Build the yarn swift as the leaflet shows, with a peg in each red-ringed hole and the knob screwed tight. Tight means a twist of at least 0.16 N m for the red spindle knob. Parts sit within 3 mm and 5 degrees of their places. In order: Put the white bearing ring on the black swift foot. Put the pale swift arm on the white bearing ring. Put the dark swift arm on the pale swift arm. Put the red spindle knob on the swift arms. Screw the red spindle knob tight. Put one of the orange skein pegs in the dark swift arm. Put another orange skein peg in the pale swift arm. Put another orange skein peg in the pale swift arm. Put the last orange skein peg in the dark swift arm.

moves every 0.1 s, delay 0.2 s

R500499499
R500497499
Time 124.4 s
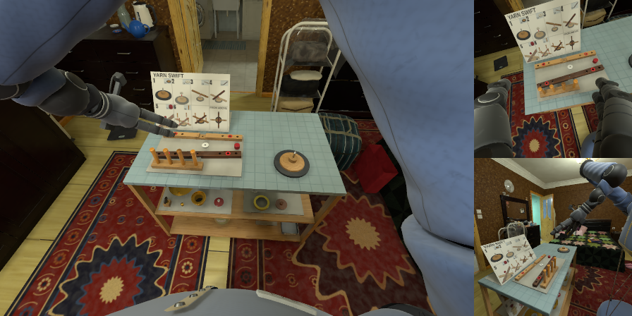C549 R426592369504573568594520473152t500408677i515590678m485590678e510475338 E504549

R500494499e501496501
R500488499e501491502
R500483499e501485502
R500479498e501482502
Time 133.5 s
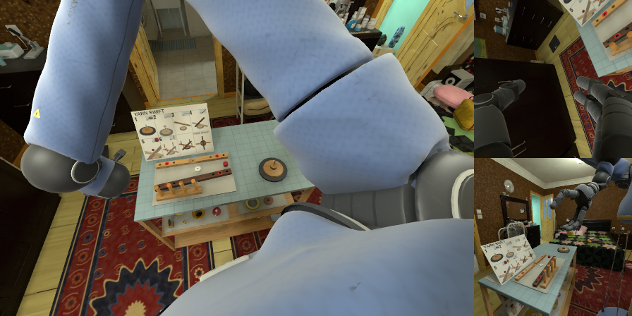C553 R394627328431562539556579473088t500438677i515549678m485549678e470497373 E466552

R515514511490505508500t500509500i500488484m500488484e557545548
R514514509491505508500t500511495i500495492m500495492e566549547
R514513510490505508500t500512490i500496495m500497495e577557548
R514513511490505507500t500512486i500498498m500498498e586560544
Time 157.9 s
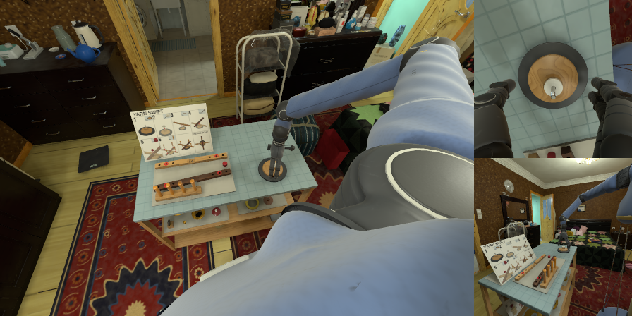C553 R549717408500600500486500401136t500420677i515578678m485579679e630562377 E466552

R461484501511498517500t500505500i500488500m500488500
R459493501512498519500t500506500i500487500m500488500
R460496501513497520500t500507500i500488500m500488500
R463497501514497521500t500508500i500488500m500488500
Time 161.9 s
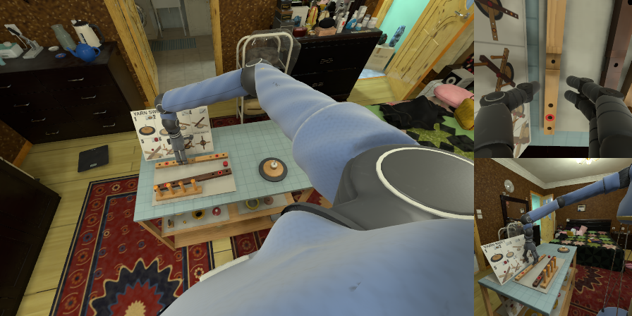C553 R420718418500600500520500402046t500465676i515534678m485534678e517586400 E466552

R501514500
R500516499t500502500i500498500m500498500
R500516498t500499500i500501500m500500501
R500512498t500500501i500500501m500500501
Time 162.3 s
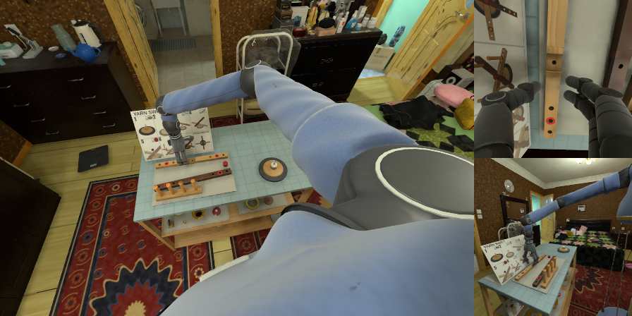C553 R420722418500600500520500402043t500467676i515532678m485532678e516590399 E466552

R500506499m500501500
Ri500499500m500500499
hold
hold
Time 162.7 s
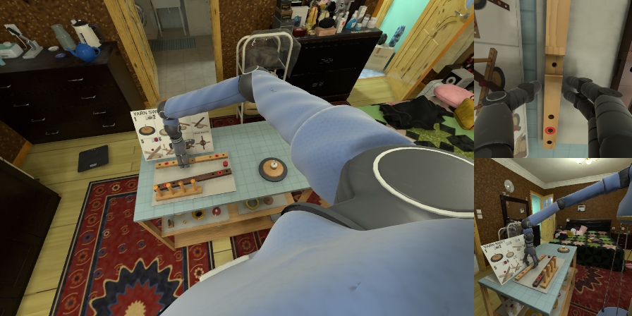C553 R420727418500600500520500402043t500467677i515532679m485532679e516592398 E466552

Rt500506499i500495500m500496500
hold
Rt500506499i500495500m500496500
Rt500505500i500495500m500496500
Rt500504500i500495500m500496500
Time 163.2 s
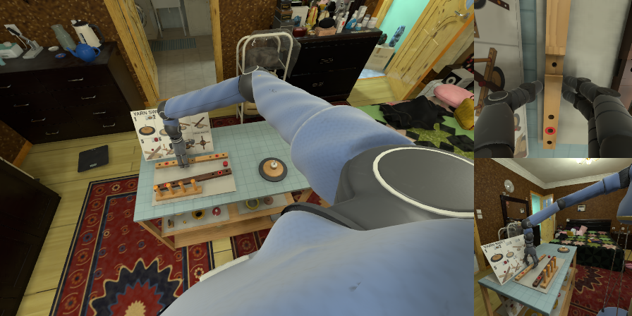C553 R420727418500600500520500402034t500472676i515528678m485529678e516592398 E466552

Rt500499500i500495500m500496500
Ri500500499m500496500
Rt500509498i500493498m500495499
Rt500519494i500488496m500490497
Rt500526490i500482494m500485494
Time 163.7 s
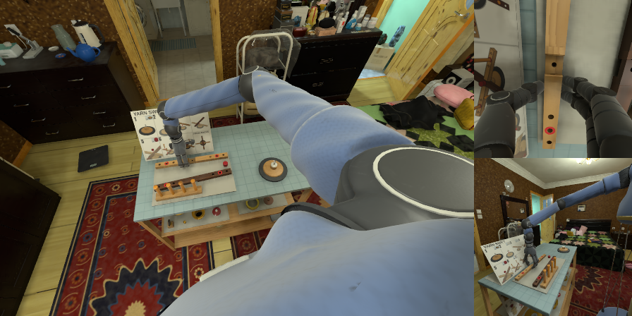C553 R420727418500600500520500402030t500472677i515525678m485524678e516592398 E466552

Rm500484494
Ri500481494m500483494
hold
hold
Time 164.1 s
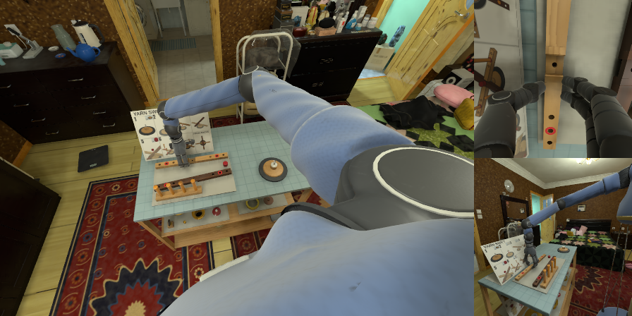C553 R420727418500600500520500402026t500476676i515524678m485524678e516592398 E466552

R500487498
R500475499
R502460500
R506450498
R515446498
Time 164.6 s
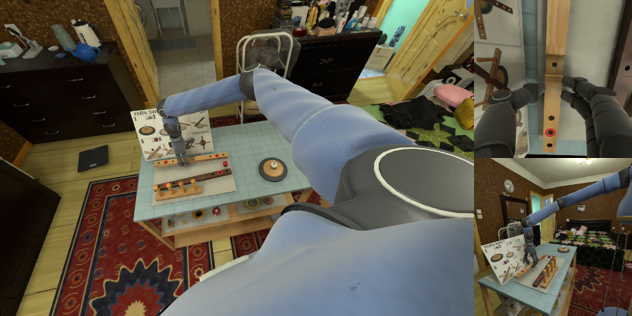C553 R420721418500600501520501402026t500476676i515524678m485524678e519587400 E466552

R526449498e530473510
R541461499e542478509
R550475499e547483507
R557488498499502499500
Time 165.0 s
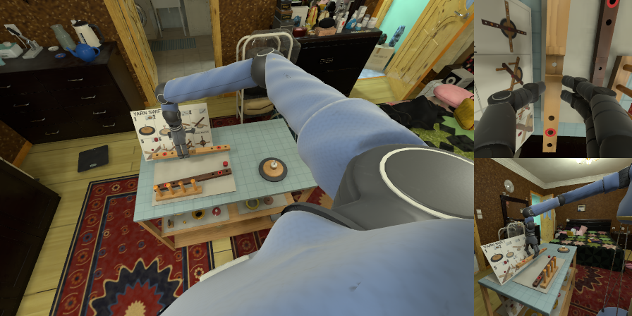C553 R428701418499600501520501402026t500476676i515524678m485524678e533576405 E466552

R558495498499506499500
R560498498499512499500
R558498497499518499500
R557498497499523499500
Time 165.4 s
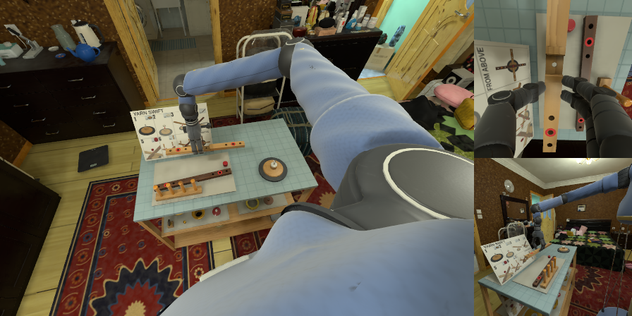C553 R451696418499600501514501401026t500476676i515524678m485524678e556573405 E466552

R553498497499525499500
R549499498499525499500e543498491
R547499498499525499500
R543498498500524499500
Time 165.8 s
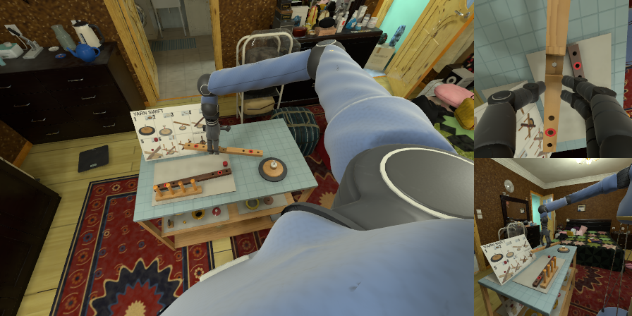C553 R474696417500600500481500402026t500476676i515524678m485524678e577573402 E466552

R544498497500525499500
R543497498499525499500
R544498498499525499500
R544499497499525499500
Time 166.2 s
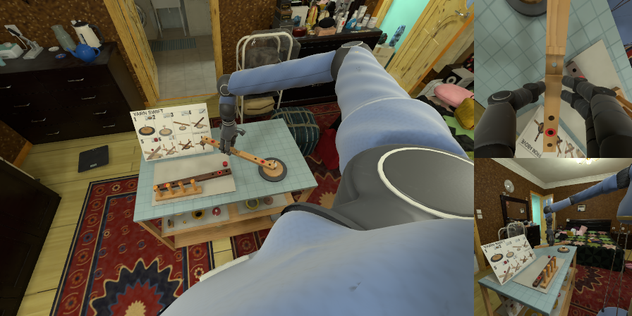C553 R492696417500600499448499415026t500476676i515524678m485524678e594573397 E466552

R545498498499525499500
R546498498499525499500
R548498497500524499500e536493481
R552499497500524499500e539491478
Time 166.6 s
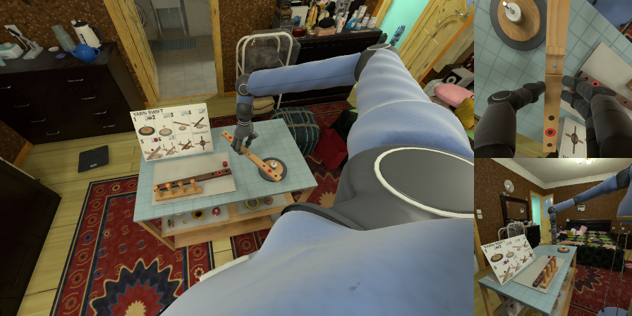C553 R511696417500600498421499439026t500476676i515524678m485524678e610572390 E466552

R552500498499523499500e538491477
R549505497499519499500e532494479
R539509498499514499500
R522512498500507499500
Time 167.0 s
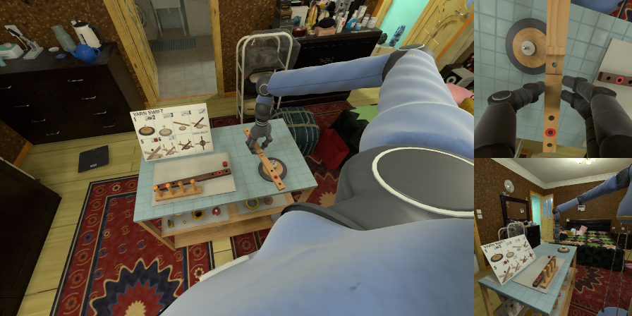C553 R532697417500600497405499469026t500476676i515524678m485524678e625568381 E466552

R507512499
R500508499
R499503499500501500500
R500500499
